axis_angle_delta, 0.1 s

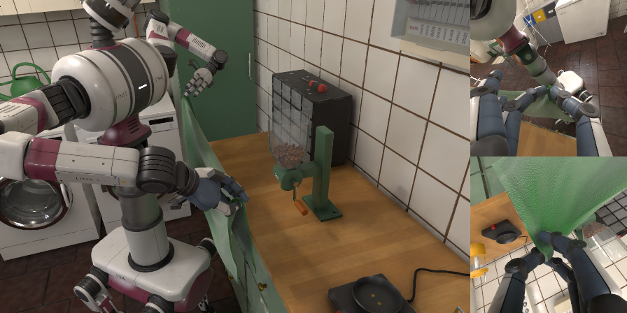R 587 -201 1147, 35 66 -66, -61 70 38, 0, tips 0 -4 145, 23 -6 143, 0 13 149, -23 -6 143. L 30 388 1149, -25 -86 -44, -75 46 -47, 3, tips 0 11 144, 23 -78 145, 0 -9 146, -23 -78 145. Camera 920 -774 1640, -43 76 -49, 88 47 -6

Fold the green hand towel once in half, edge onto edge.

right position: 0.0 0.0 0.0; thumb: 0.0 1.4 -0.8; index: 0.0 0.0 0.0; middle: 0.0 -1.5 -0.6; ring: 0.0 0.0 0.0
left position: 0.0 0.0 0.0; gripper: 0.0; thumb: 0.0 -0.5 -0.2; index: 0.0 0.1 0.0; middle: 0.0 0.9 -0.4; ring: 0.0 -0.1 0.0
